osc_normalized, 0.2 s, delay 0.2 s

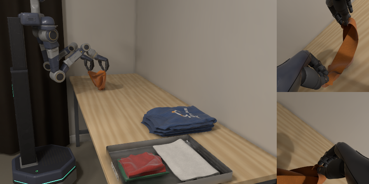R 509 -155 199, 20 -3 -98, 96 -17 21, 0, tips 14 37 126, 21 53 126, 3 51 127, -13 47 121, -28 49 109. L 439 27 170, 11 -4 -99, -95 29 -12, 0, tips 15 -35 125, 21 -49 125, 4 -50 126, -13 -47 122, -28 -49 109. Base. Camera -174 -2050 577, 45 85 -27, 89 -46 2

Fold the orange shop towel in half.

[-0.006, 0.032, 0.007, -0.007, -0.003, 0.000, 1.00, 0.000, 0.000, 0.000, 0.000, 0.000, 0.000, 0.000, 0.000, 0.000, 0.000, 0.000, 0.000, 0.000, 0.000, 0.000, -0.007, 0.032, 0.000, -0.007, -0.003, 0.000, 1.00, 0.000, 0.000, 0.000, 0.000, 0.000, 0.000, 0.000, 0.000, 0.000, 0.000, 0.000, 0.000, 0.000, 0.000, 0.000, 0.087, -0.089, -0.022]
